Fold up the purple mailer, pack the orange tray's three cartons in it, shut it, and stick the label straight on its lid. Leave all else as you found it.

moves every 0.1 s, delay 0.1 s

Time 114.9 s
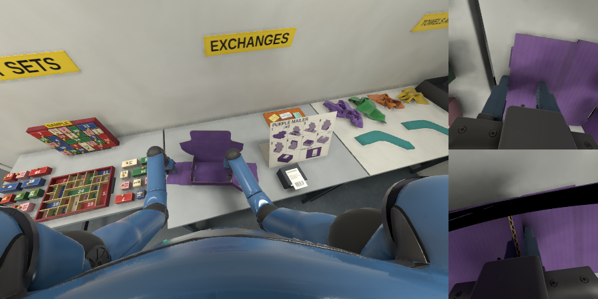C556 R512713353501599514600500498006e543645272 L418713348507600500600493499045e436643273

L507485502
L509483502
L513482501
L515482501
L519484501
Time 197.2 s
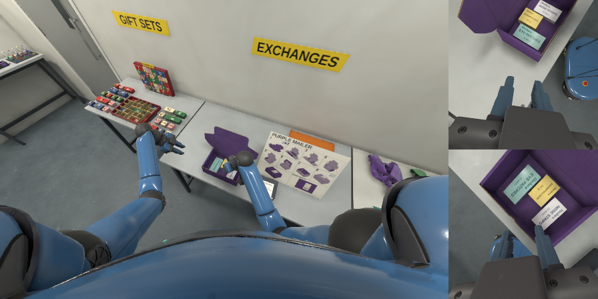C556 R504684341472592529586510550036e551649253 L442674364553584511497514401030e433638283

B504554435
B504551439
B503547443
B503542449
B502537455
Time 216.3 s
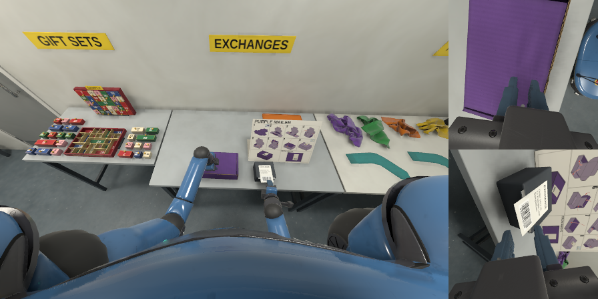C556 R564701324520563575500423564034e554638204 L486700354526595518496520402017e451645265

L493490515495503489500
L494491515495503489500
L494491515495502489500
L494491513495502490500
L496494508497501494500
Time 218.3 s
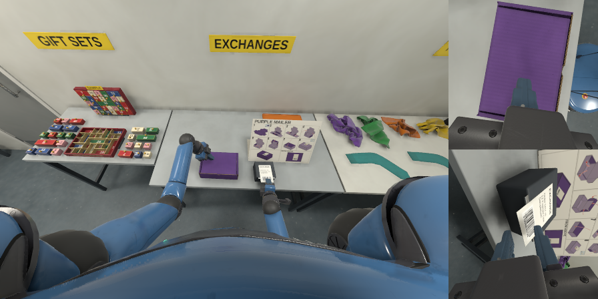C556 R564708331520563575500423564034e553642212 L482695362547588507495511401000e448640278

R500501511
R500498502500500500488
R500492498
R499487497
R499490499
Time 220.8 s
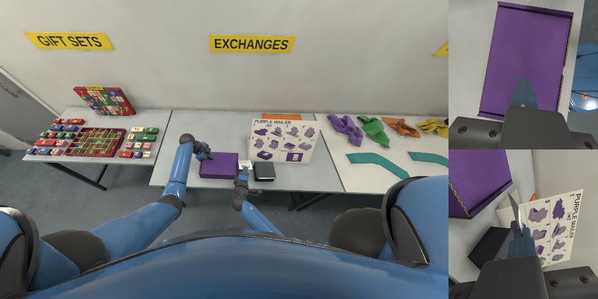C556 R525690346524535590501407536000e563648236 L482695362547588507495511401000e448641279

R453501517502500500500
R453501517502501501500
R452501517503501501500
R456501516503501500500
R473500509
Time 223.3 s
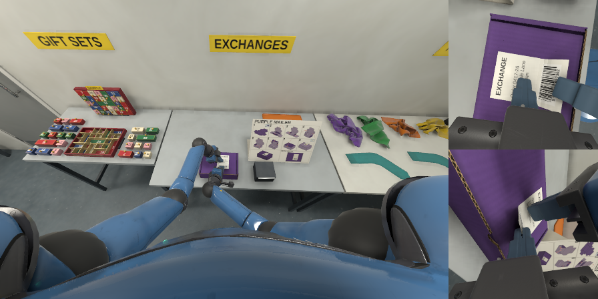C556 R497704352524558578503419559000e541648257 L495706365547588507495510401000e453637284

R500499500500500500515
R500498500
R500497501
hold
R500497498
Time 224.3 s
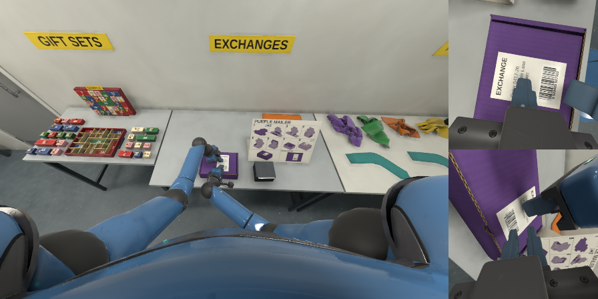C556 R495698353524558578503419559015e541648257 L495704366547588507495510401000e453637285

R492516507 L500499532
R495517501 L501507522
R499514500 L501511506
R500507498 L500507499
L500504498
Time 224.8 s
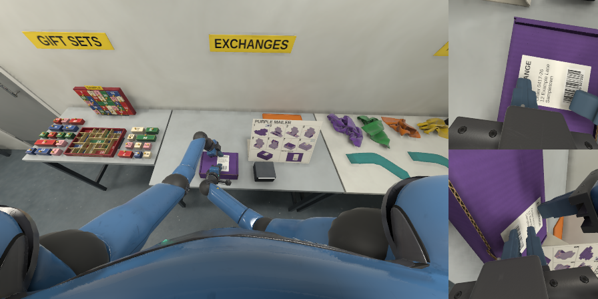C556 R493705355524557578503419558014e537647260 L496706375547588507495510401000e455629296

hold
R501503500 L501503500
R502496500 L503496500
R506490499 L508490499
R516492499 L523491498
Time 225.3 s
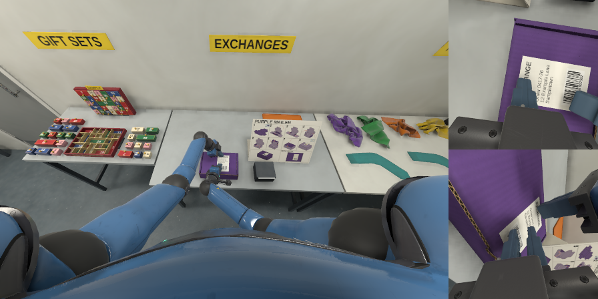C557 R495703354524558578503419559015e539647258 L497704374547588507495510401000e456630294

R524500498 L534499497
R518507498 L525507498
R506511499 L509511499
R500508501 L500508501
hold
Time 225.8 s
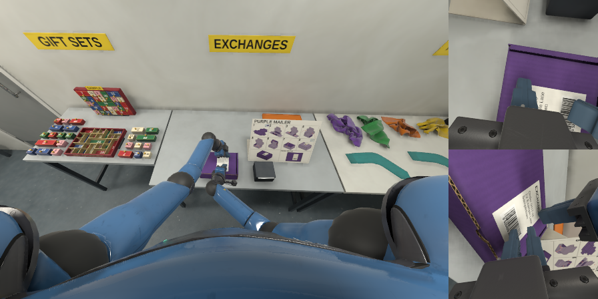C556 R501705355524557578503419558014e542648257 L507706374547588507495510401000e460627298

hold
R499502500499500500500 L499503500
R500493500 L498496499
R503483499 L498490494
R514477492 L498492481
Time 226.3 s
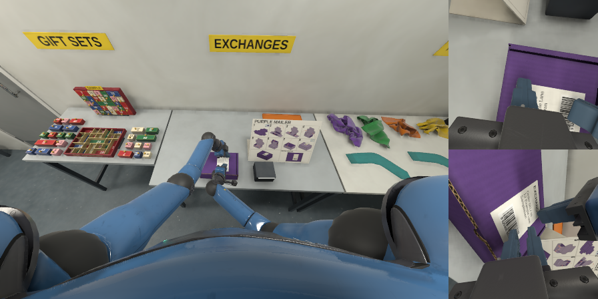C557 R502701354525558578503419559015e544648254 L507704372547588507495510401000e459630293

R523479484 L498500469
R517486487 L500507476
L501511491
L500509500
hold
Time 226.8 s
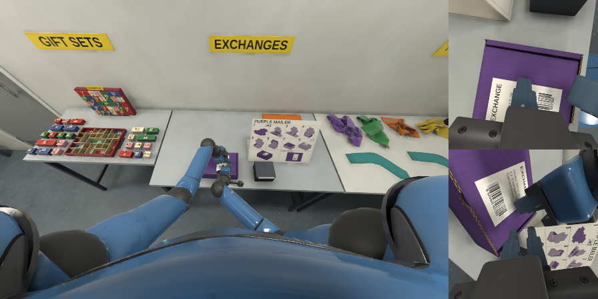C556 R508695350524558578503419559015e550649250 L506706364547588507495511401000e457636286

hold
hold
L500504500
hold
hold
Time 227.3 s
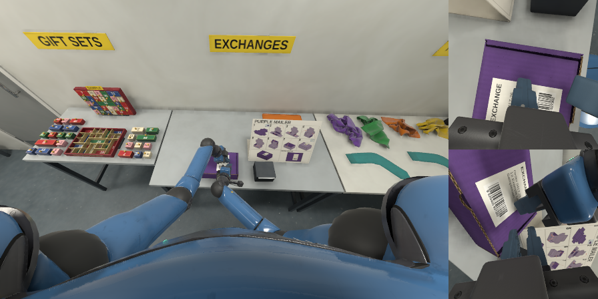C556 R508695350525558578503419559015e550649250 L506706364547588507495510401000e458636286

hold
hold
R501501501
R501502502
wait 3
R500488501 L500493500
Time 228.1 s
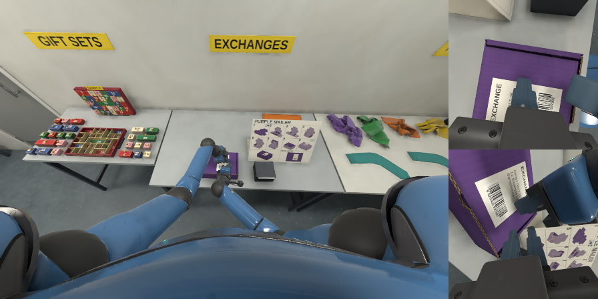C556 R508696350525558578503419559015e550649250 L506706364547588507495510401000e458636286

R501477500500500500532 L499482500500500500532
R508474494 L495478498
R516476489500500500540 L490482494500500500540
R526478486500500500540 L487485492500500500540
R533479485501500500540 L485485493500500500540
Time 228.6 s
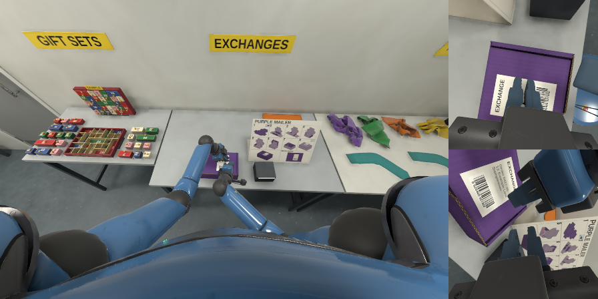C556 R513684347524558578503419559023e557649243 L503698362547588507495510401022e455639280

R538483486501501500539 L478486492500500500530
R541486488 L471485492500500500527
R542487489500500499500 L464487492
R539488489 L459487493
R524493492 L458488492
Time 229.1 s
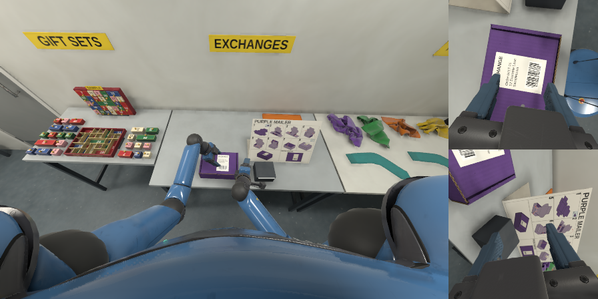C556 R535676340524558578503419559070e566646226 L488690358547588507495511401070e449642274

L461489492
L476493496
L492498499
R500500501
hold
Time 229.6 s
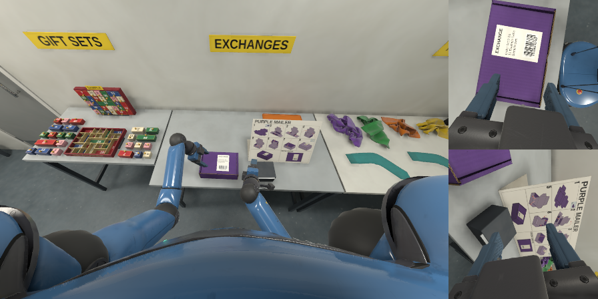C556 R539675338525558578503419559070e567645225 L475686355547588507495510401070e446643272

hold
hold
R500499499
R500499499
hold
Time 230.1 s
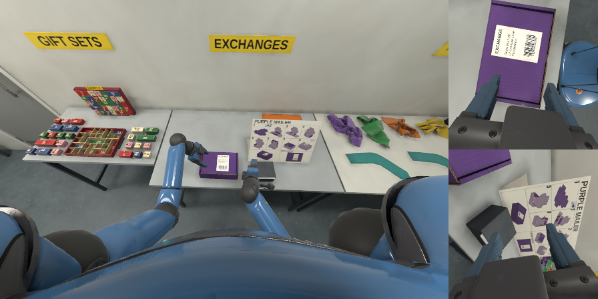C556 R539674338525558578503419559070e567645225 L475686355547588507495510401070e446643272

hold
hold
hold
hold
hold
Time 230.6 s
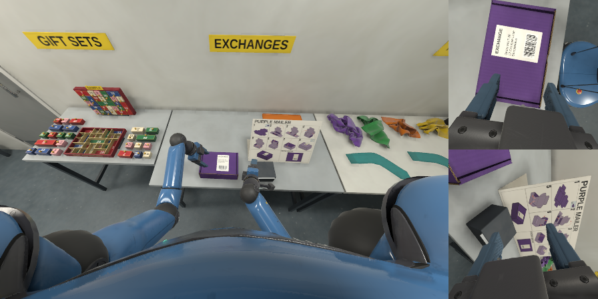C556 R539674338525558578503419559070e566645225 L475686355547588507495510401070e445643272

hold
hold
hold
hold
hold
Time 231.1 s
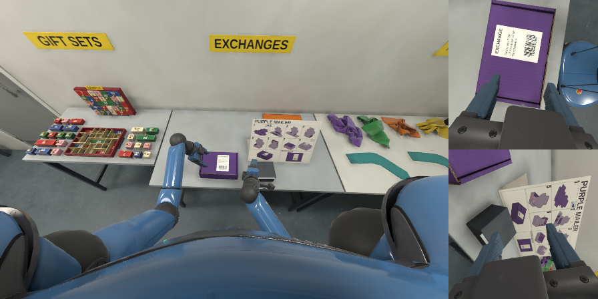C556 R539674338525558578503419559070e567645225 L475686355547588507495510401070e446643272

done
